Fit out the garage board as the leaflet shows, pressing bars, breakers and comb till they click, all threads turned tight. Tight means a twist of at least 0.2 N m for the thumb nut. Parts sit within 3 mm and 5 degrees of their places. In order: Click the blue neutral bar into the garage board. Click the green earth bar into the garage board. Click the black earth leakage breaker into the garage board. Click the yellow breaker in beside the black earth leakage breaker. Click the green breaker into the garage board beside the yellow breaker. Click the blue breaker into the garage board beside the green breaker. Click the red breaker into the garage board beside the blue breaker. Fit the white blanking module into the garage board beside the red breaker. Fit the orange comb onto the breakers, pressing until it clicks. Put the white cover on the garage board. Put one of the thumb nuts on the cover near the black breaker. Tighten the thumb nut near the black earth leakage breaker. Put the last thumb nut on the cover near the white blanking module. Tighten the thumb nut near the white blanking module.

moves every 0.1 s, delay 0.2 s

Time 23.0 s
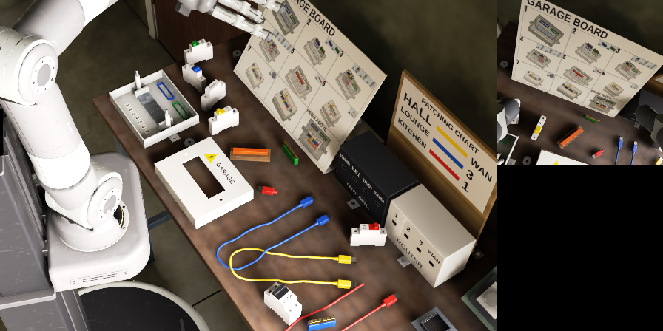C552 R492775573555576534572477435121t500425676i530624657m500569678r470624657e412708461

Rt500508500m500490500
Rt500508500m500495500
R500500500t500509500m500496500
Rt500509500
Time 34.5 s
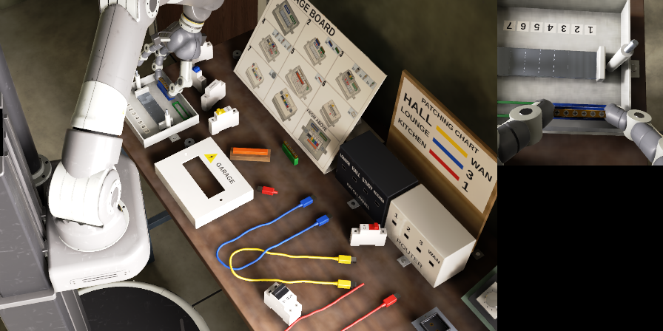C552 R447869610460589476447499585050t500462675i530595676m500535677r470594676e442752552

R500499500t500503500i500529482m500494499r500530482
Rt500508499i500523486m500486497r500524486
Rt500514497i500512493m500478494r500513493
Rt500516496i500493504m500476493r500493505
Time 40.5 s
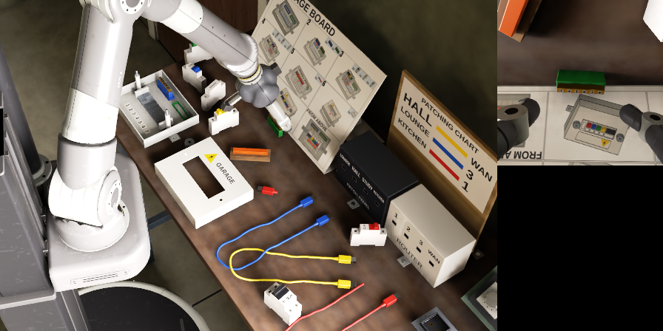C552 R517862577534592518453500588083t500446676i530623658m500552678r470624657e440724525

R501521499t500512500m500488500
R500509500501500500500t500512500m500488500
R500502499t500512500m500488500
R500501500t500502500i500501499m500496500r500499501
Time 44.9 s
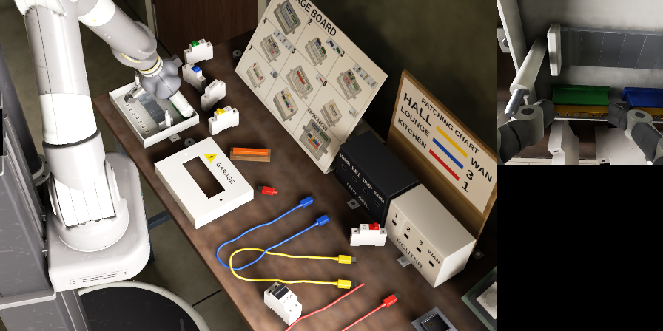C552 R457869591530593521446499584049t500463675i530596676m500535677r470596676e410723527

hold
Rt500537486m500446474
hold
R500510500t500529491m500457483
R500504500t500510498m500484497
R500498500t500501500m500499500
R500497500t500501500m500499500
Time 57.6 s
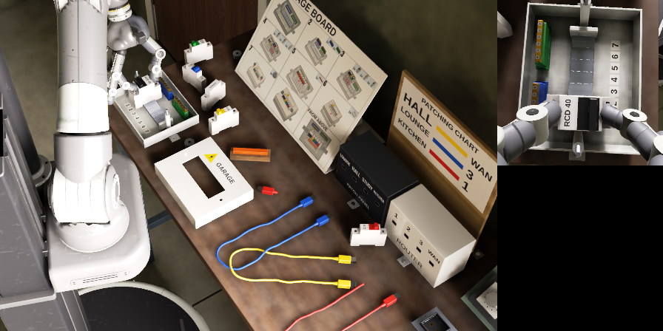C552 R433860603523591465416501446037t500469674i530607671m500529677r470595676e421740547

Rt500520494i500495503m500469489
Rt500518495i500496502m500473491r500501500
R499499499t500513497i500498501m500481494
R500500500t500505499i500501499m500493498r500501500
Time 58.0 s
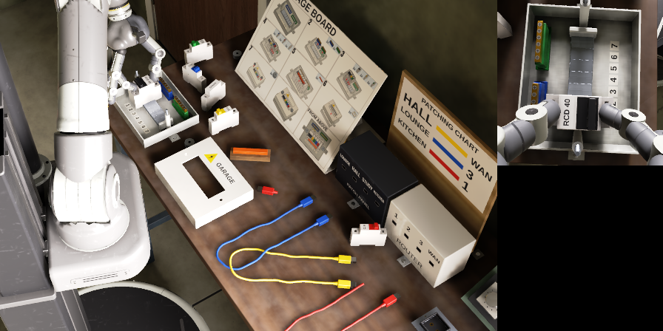C552 R432860603523591465416501446038t500468675i530603673m500529677r470592677e421740546

R500501500t500500499i500503498m500501500r500499500
Rt500498500m500502500
Rt500497500m500502500
R500498500t500496500i500501500m500503500
R500494500t500490500i500511493m500510500r500515493
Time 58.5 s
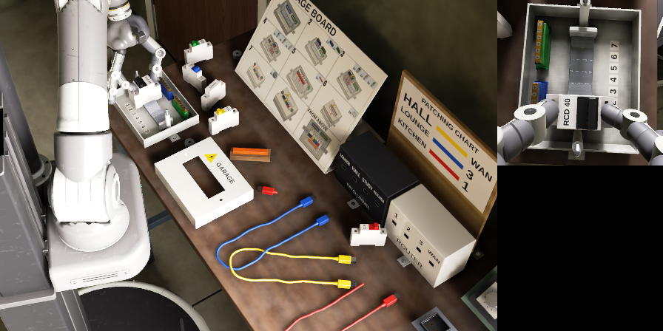C552 R432860603523591465416501446042t500466675i530602673m500531678r470592677e421740546

R500485500i500515490r500521489
R500479499t500494500r500521488
R500485499i500512490r500516489
Ri500508493r500514490
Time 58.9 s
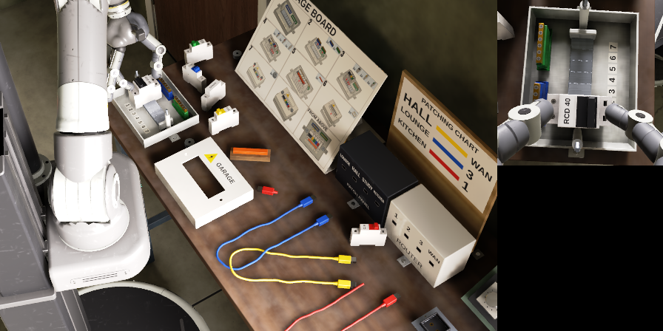C552 R432856603523591465416501446057t500459675i530611668m500539678r470603672e421739545

Ri500506494r500510492
Ri500504497r500507495
R500499499t500495500m500505500
R501495500500502500500
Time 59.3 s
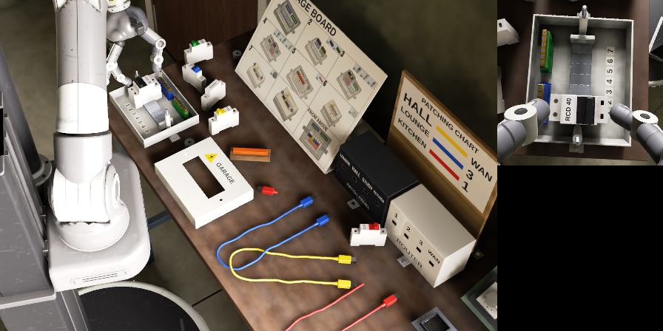C552 R432853603523591465416501446062t500456675i530622659m500541678r470620661e421737544

R504491500500506500500e499497498
R510490498500515500500e503499499
R515492496500524500500
R522496495500532500500
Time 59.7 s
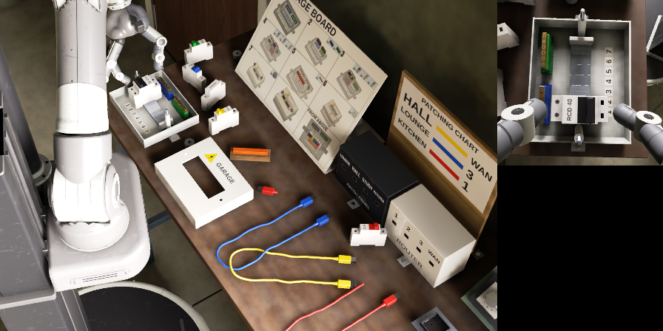C552 R433850603522591464414501450069t500453675i530625657m500545678r470624657e421736543

R524499493500537500500
R525500492500538500500
R525499492500538501500
R525499492500538501500e519498495
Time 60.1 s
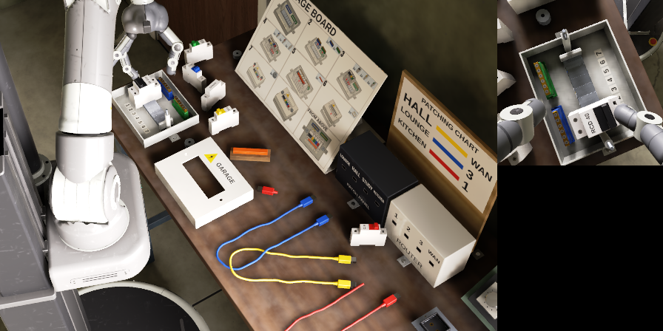C552 R441848600504591458400501494071t500452675i530625657m500546678r470624657e428737544

R525500491500538500500e516496493
R525500491501538500500e517493490
R525499490501538500500e516492487
R525499489500538500500e513491486
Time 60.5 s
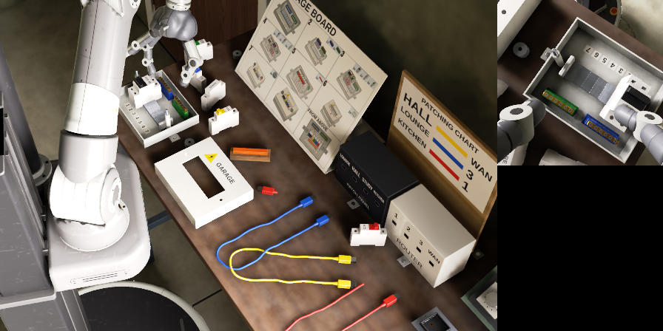C552 R452848597479591463414501551071t500452675i530625657m500546678r470624657e436737542

R524500488500538500500e511489485
R523500487501538500500e508487483
R523499486501538500500e505486482
R522499486501538500500e502486481
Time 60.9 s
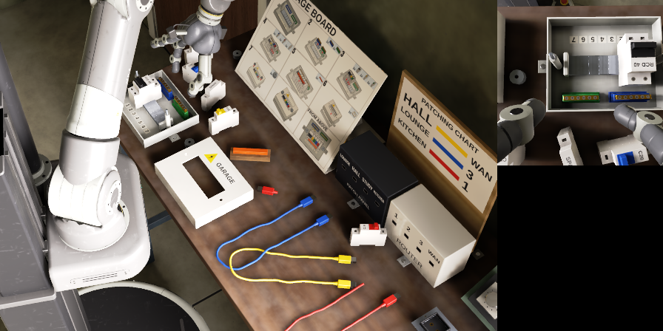C552 R462848593462591482458501591071t500452675i530625657m500546678r470624657e443733536

R522500486501538500500e500486481
R521500485500538500500e497486481
R520499484500538500500e495486481
R519500484501537500500e493486481
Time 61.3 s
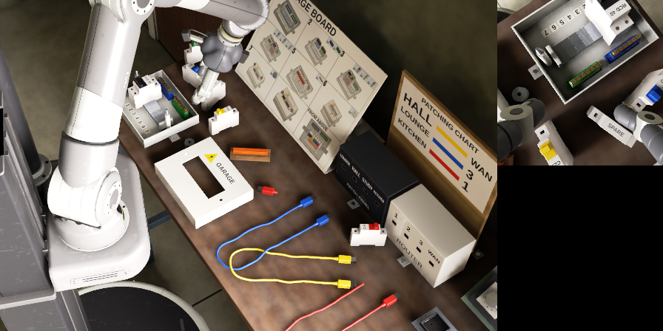C552 R472848587459591507517500599071t500452675i530625657m500546678r470624657e444727527

R518500485501537499500
R516503486500534499500
R513507488500528500500
R508510493500517500500
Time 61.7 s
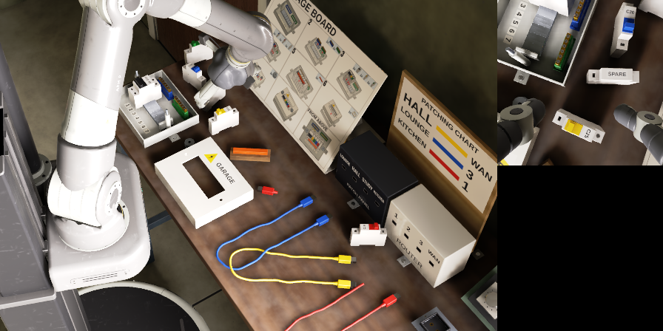C552 R480848582467591527564500577071t500452675i530625657m500546678r470624657e441720519

R504510496500507500500
R501506499500502499500
R500502500
hold
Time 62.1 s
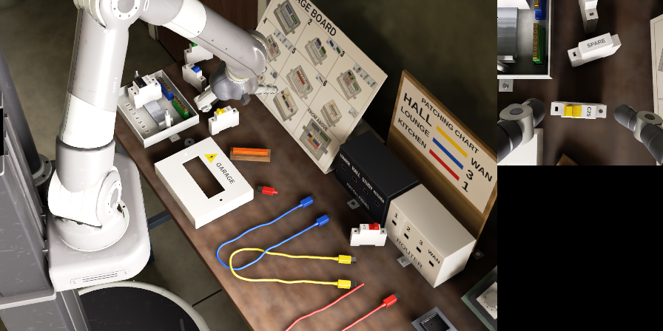C552 R486852578479590537587500549071t500452675i530625657m500546678r470624657e440719517

hold
R500514499t500504500m500496500
R500526499499500501500t500512500m500488500
R501521499
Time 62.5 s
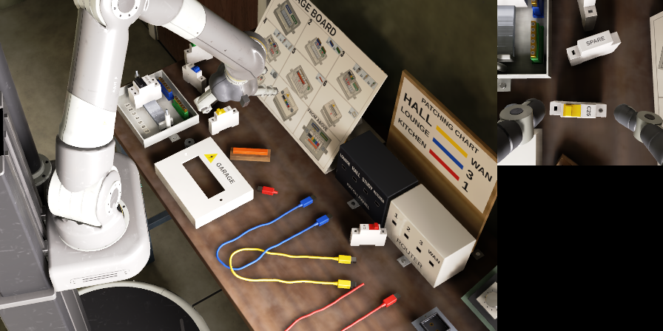C552 R486853578480591537587499548071t500452675i530625657m500546678r470624657e440719517

R500510500t500512500m500488500
Rt500511500m500488500
Rt500501500m500497500
Rt500504499i500498502m500493498r500496503
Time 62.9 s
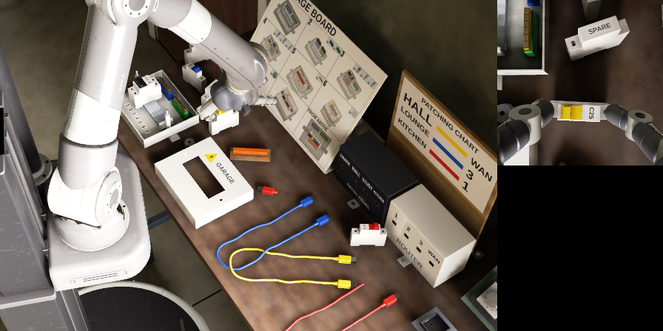C552 R486861577479591536587501549050t500462675i530625657m500535678r470624657e444723522

Rt500508498i500494505m500487496r500493506
Rt500511497i500491508m500484495r500493506
Ri500491507r500492506
Rt500512497i500492506m500484495r500492506
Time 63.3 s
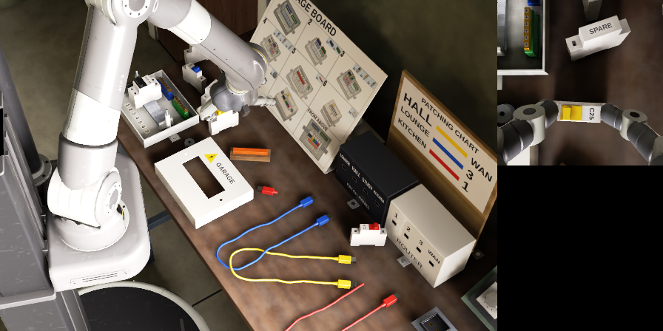C552 R486861577479591536587501548042t500465675i530624658m500531678r470622659e444723522

Ri500492506r500492506
Ri500492505r500492505
Ri500492505r500492505
R500499499i500495503r500492505
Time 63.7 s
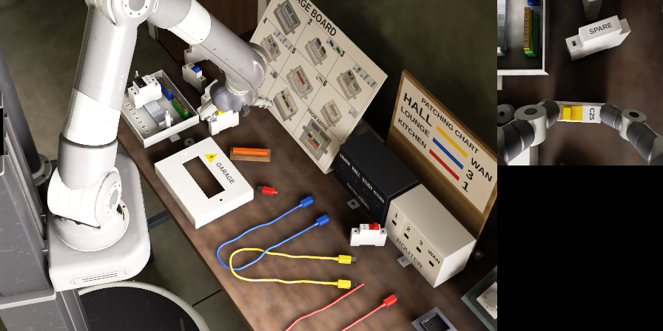C552 R486861577479591536587501548040t500467675i530613667m500530677r470612667e444723522

R500492499i500494503r500492505
R500483500i500494503r500493504e491493492
R497469502e485488484
R492458505i500495502e481483475
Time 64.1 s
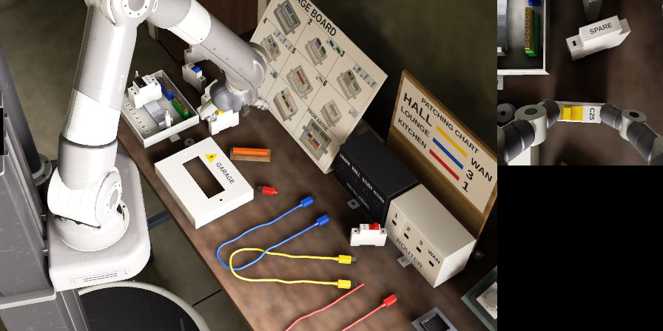C552 R486860577479591536588501548039t500467675i530605672m500530677r470603673e443722521

R480456511500499500500i500495502r500498501e478483473
R466462519500498500500
R452477524500498500500i500497501
R445489524500498500500
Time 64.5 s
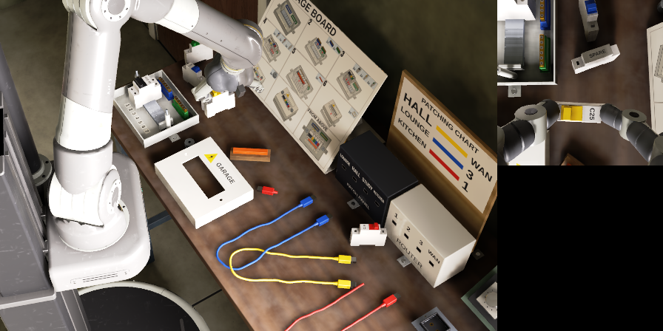C552 R483846579480591537588500548039t500467675i530599674m500530677r470599675e435716511

R441496521500498500500
R441499518500497501500
R447502514
R457503510
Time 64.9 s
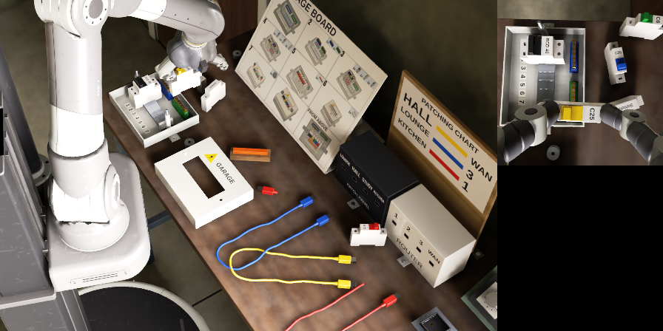C552 R462837589479591536586500551039t500467675i530595676m500530677r470598676e426712504

R472505505500499500500
R486505502
R496503500
R500501500
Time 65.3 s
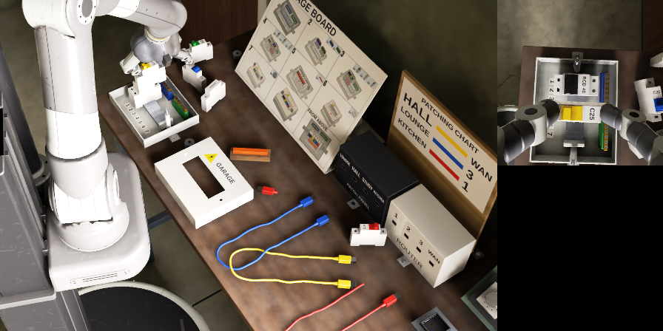C552 R439838595478591535585500553039t500467675i530595676m500530677r470598676e422711503

hold
hold
R500512499501499500500t500522493i500504498m500468488r500502499
R499524499501499499500t500536485i500505498m500449473r500502498e497506517
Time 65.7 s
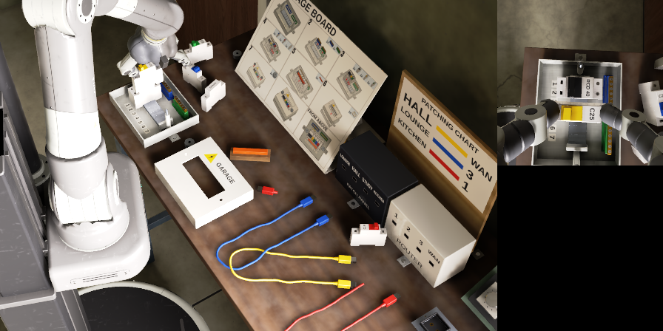C552 R438839595478591535585500553039t500467675i530595676m500530677r470598676e422711503

R500528500t500542480i500503499m500441464r500501499
R500526500t500543479i500499501m500440463r500499500
R500522500r500497501
R499518501i500497501
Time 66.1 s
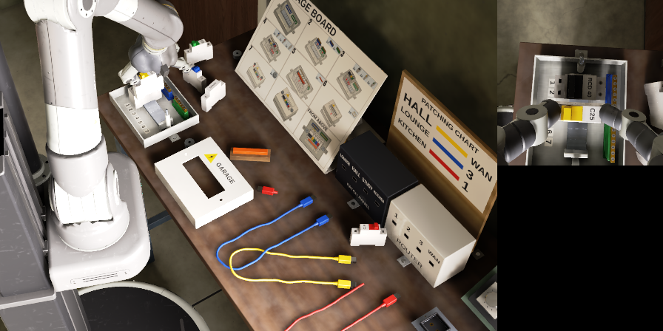C552 R438846595478591536584499554038t500468675i530598674m500529677r470599675e421714509

R498514501i500498501r500497501
R500510501
R500508500
R500507500
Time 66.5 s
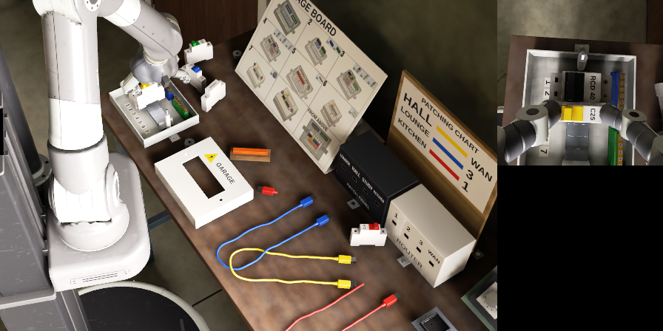C552 R437856595478591536584499554037t500469675i530596676m500529677r470596675e423717516

R500508500
R500509500
R500511499
R500514500
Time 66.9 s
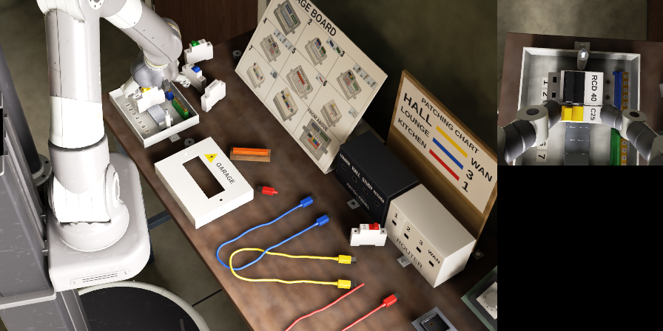C552 R437860596478591536584499554037t500469674i530595676m500529677r470595676e423718519

R501514500
hold
hold
R500505500t500536484i500498501m500444469r500499501
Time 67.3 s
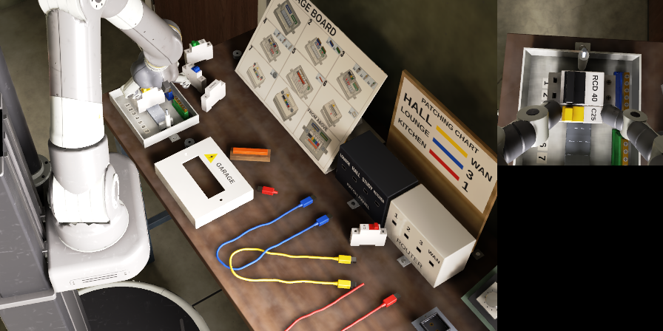C552 R437860596477590536584500554037t500469674i530595676m500530677r470595676e424718520

R500498500t500532488i500493503m500451476r500492503
R500497500t500527491i500491504m500457481r500491504
Rt500522493i500491503m500465486r500491503
Rt500516496i500494502m500473491r500492503
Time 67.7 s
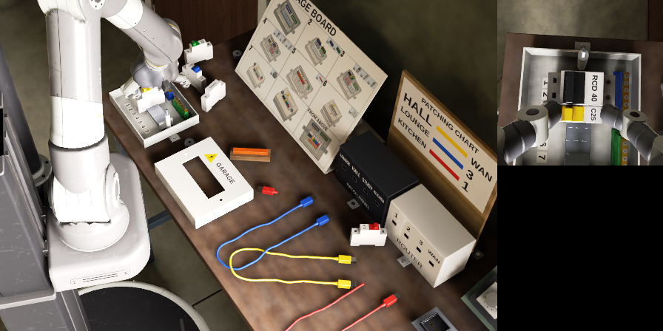C552 R437860596478591536584500554037t500469674i530594677m500530677r470594677e424718519

Rt500513497i500499500m500479494r500499500
Rt500510498i500502499m500484496r500502499
R500500500t500504499i500501500m500494499r500503499
R500501500t500500499m500500499r500501500
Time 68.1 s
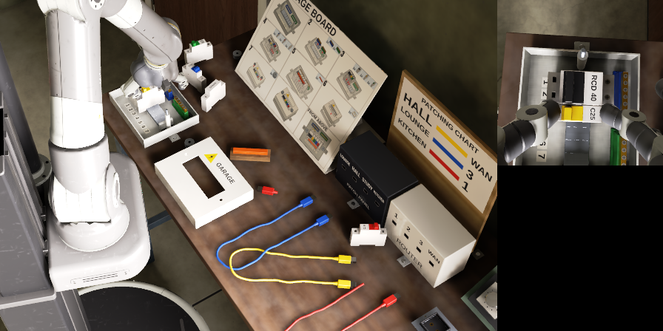C552 R437859596478591536584499554039t500468675i530585680m500530678r470584680e424718519

Rt500498499m500502499
Rt500497500m500503500
R500498500t500496500m500503500
R500494500t500490500i500517492m500509500r500517492
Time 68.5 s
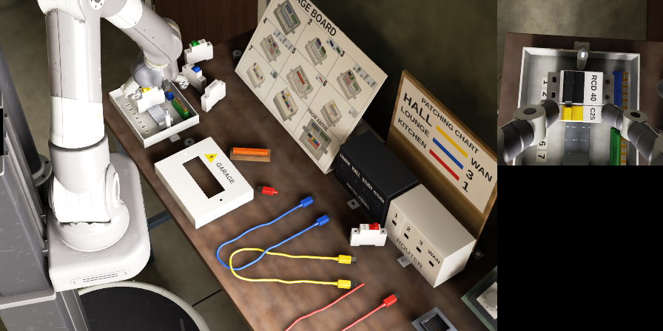C552 R437860596478591536584499554042t500466675i530586680m500532678r470587679e424718519

R500485499t500492500i500521490m500508500r500523489
R500479499t500494501i500527485r500524488
R500485499i500517490r500520488
R500496500i500516489r500517488
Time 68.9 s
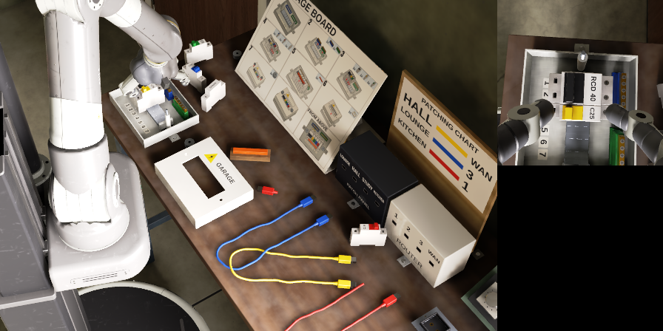C552 R437856596478591536584499554056t500459675i530598675m500539678r470598674e423717516

Ri500512491r500513490
Ri500509492
R500499500t500496500m500505501
R502496503
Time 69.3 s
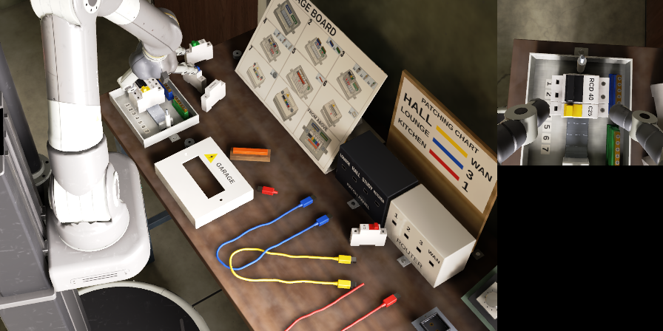C552 R437853596478591536584499554061t500456676i530619662m500541678r470621660e423715513

R506494508t500496500r500501499
R515494521501502501500i500501499m500502500e499506514
R524496534501503501500
R530498545502503501500
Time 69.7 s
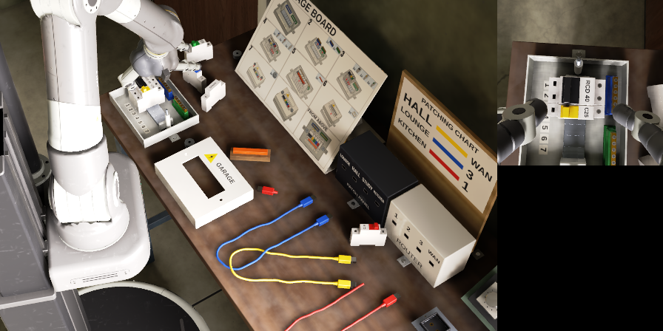C552 R438851597478591536584499554068t500453676i530624657m500545679r470624658e423715513

R535500549502503501500
R536500551502503501500
R535500551503504501500
R532501546503504501500
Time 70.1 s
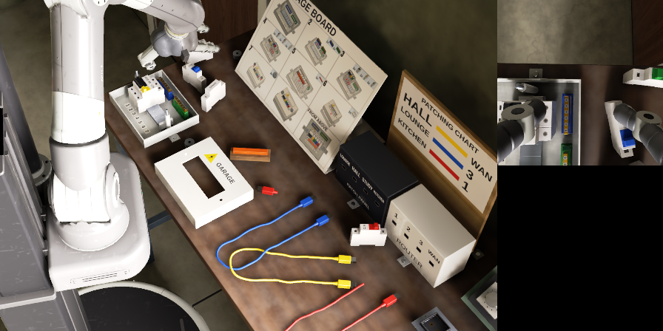C552 R451850616478590538586500550070t500452676i530624657m500546679r470625657e425723527

R527502538503503501500e511525525
R518504525
R508506512502501500500
R502503504
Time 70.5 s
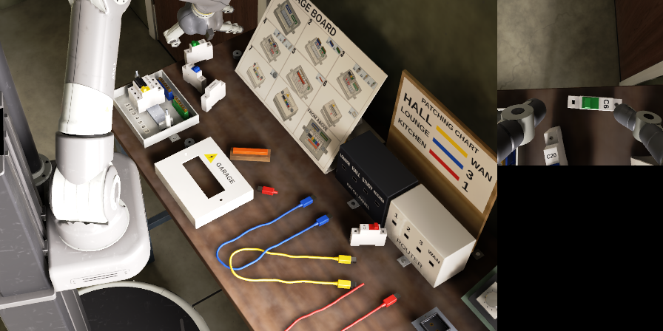C552 R465851636478588541589501546070t500452676i530624657m500546679r470625657e431735541

hold
R500500500
hold
R500502499t500504500m500496500
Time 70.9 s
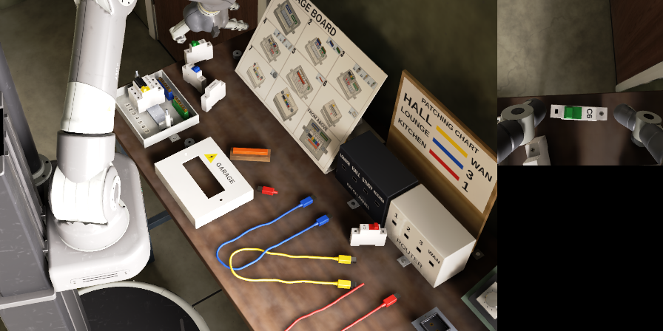C552 R467852640478588543589500546070t500452676i530624657m500546679r470625657e433738544

R500514499500501500500t500512500m500488500
R501526498t500512500m500488500
R501522499t500512500m500487500
R500510499t500508500
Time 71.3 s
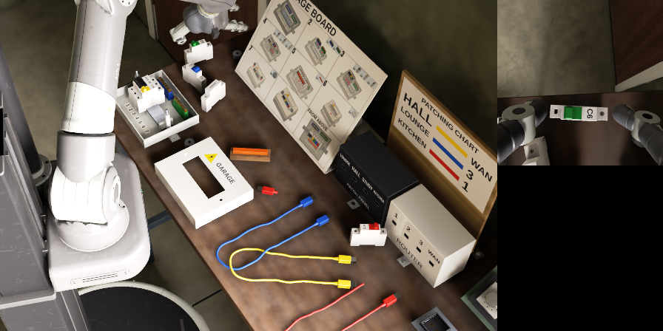C552 R467855639478588543589500545064t500455676i530624657m500543679r470625657e433739544

R500502499t500504499i500499501m500493498r500498501
Rt500508498i500497503m500488497r500495505
Rt500512497i500494505m500481494r500493506
Rt500512497i500492506r500492506
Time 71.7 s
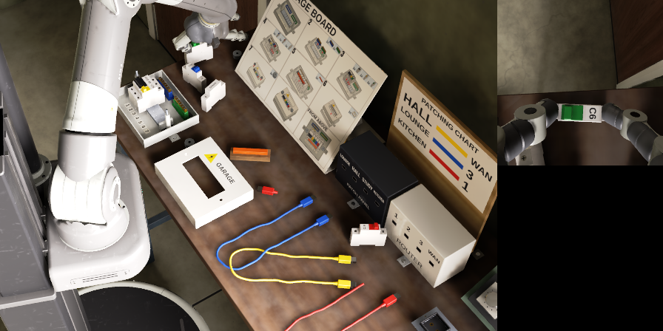C552 R468861639479588543589500545043t500466676i530624657m500532679r470624657e435741546

Rt500513497i500492506m500482495r500492506
Ri500492506r500492506
Ri500492505r500492505
R500500500500500499500t500510498i500492505m500485496r500492505
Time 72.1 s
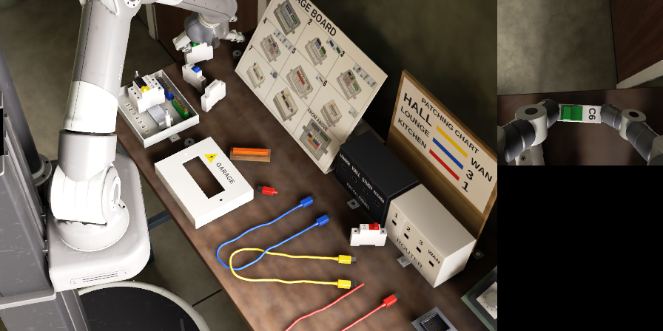C552 R468861639478588543589500545040t500467676i530617663m500530678r470615664e435741546

Rt500506498i500492505m500490497r500492505
Rt500506499i500494504m500491498r500492505
R501499499t500505499i500494504m500492498r500492505
R500492499t500506498i500494504m500490497r500493503
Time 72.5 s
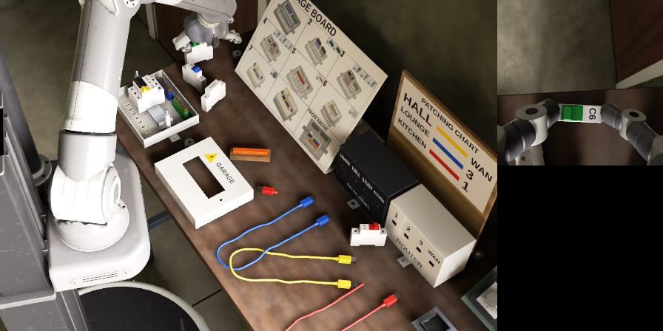C552 R467861639479588543589500545040t500467676i530609668m500530678r470607670e434741546

R500482499t500508498i500493504m500488497r500496502
R497466496t500509498i500493504m500486496r500497501
R494454490t500510497i500494503m500484495r500497501
R486454476500498500500t500512497m500482495e485469470
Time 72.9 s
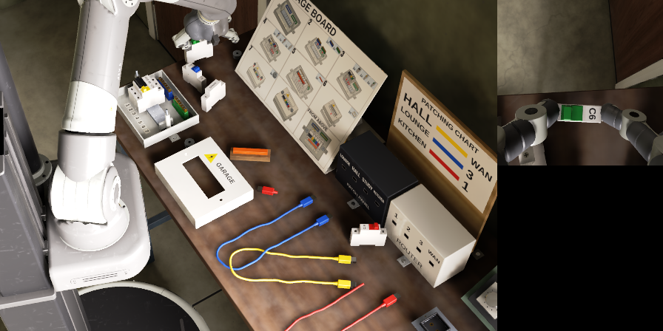C552 R468857639479588543590499545040t500467676i530601673m500530678r470598675e434739545

R478464461500497500500e483466462
R471479451499497500500
R469491446499497500500
R468498444499496501500
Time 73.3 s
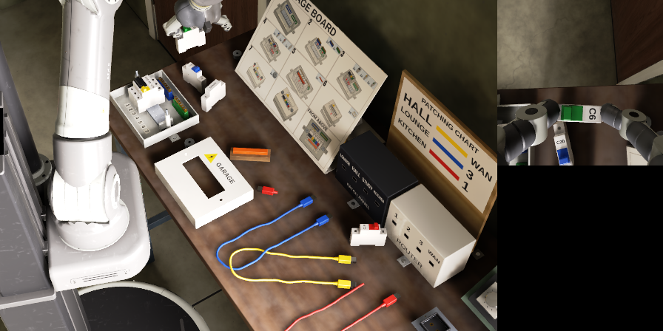C552 R462839629479588543589499546039t500467676i530595676m500530678r470595676e427726531

R468500444499496501500
R471502449499497500500
R475504457499497500500
R483506472
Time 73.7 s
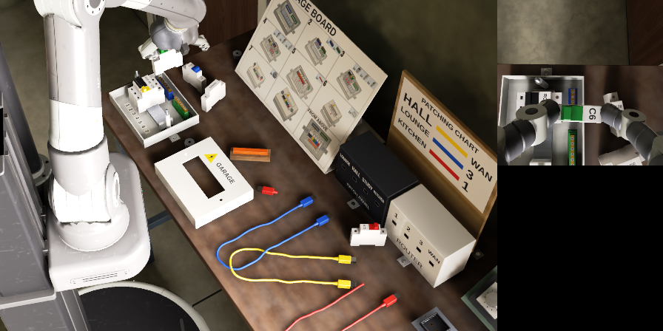C552 R448837604477588542586499550039t500467676i530595676m500530678r470595676e424714510

R492507486
R498505496499499501500
hold
R500499500499499500500
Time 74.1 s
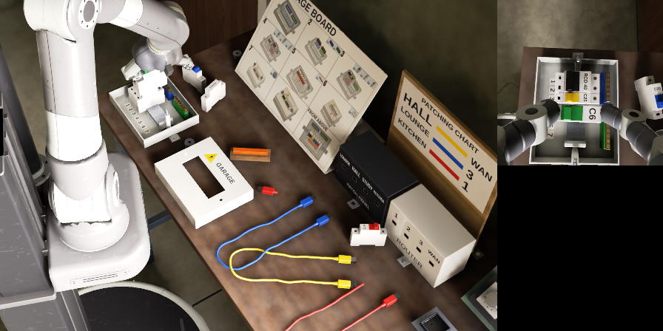C552 R440839591476588542585499552039t500467676i530595676m500530678r470595676e424710499

hold
hold
R500512499t500516495i500502499m500476492r500502499
R499524499t500528490i500505498m500459482r500505498
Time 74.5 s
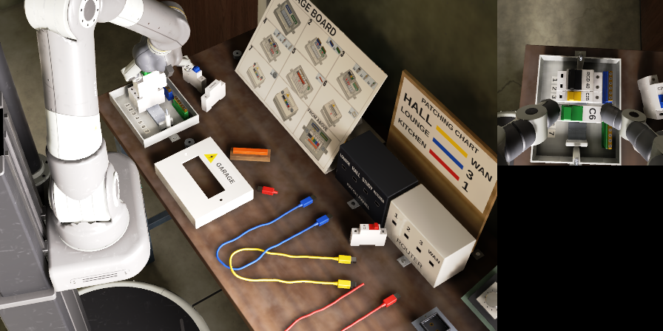C552 R440840591475588540585500553039t500467676i530595676m500530678r470595676e424710500

R499529500t500539482i500504498m500444468r500504498
R500526500t500539482i500501500r500501500e500509522
R500522500i500498501r500498501
R499517502t500537484i500497501m500446470r500497501
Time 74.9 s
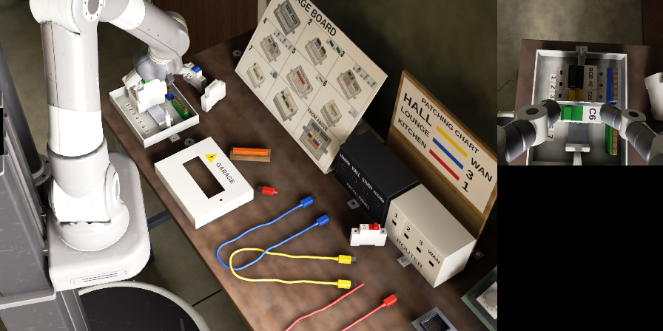C552 R440847591475588540585500553038t500468675i530598675m500529678r470597675e425713507

R499513502t500536484r500497501
R499511500
R500508500
R500507500
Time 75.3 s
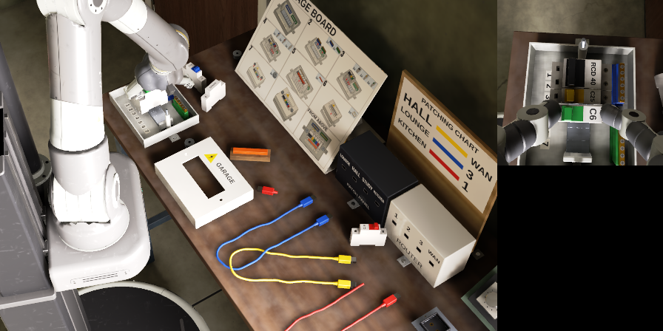C552 R440856592475588540585500553037t500469675i530596676m500529678r470596676e425716515

R500508500
R500509500
R500512500500500499500
R500515500
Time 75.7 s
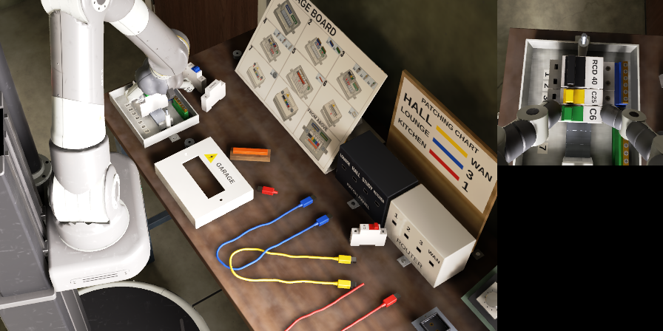C552 R439860592475588540585500553037t500469675i530595676m500529678r470595676e426717517

R500515500t500538483i500499501m500445468
Rt500540482m500441465
Rt500541481m500440463
Rt500542480i500499500m500439462
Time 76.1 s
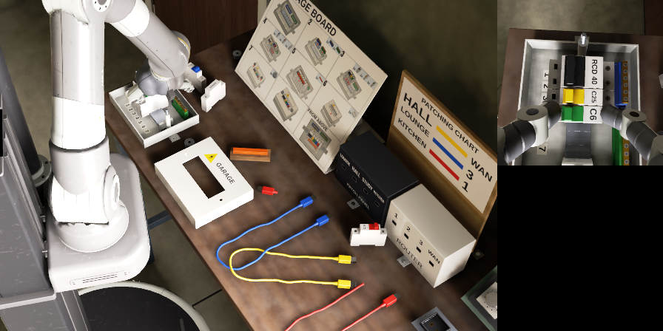C552 R439860592474587541585500553037t500469674i530595676m500530677r470595676e426718518

R499513499t500540482m500441465r500499501
R499506499t500536485i500498500m500447471r500498501
R499499499t500531489i500497501m500453478r500496502
R500498499t500525492i500496502m500460484r500496502
R499498499t500520494m500468488
